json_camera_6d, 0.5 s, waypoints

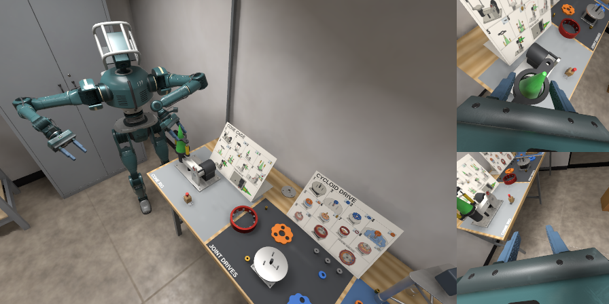R -732 11 1110, 71 68 17, -41 60 -69, 53. L -276 -98 1321, 58 75 32, -38 60 -70, 69. Base. Camera 1088, 5 -74 -67
{"right": {"position": [-0.732, 0.011, 1.110], "rotation": [0.567, -0.425, -0.706, -0.410, 0.598, -0.689], "gripper": 0.053}, "left": {"position": [-0.276, -0.098, 1.321], "rotation": [0.717, -0.283, -0.637, -0.383, 0.603, -0.699], "gripper": 0.069}, "base": [0.000, 0.000, 0.000]}

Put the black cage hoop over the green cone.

{"right": {"position": [-0.732, 0.011, 1.110], "rotation": [0.567, -0.425, -0.706, -0.410, 0.598, -0.689], "gripper": 0.053}, "left": {"position": [-0.278, -0.089, 1.329], "rotation": [0.717, -0.282, -0.637, -0.384, 0.603, -0.699], "gripper": 0.059}, "base": [0.000, 0.000, 0.000]}
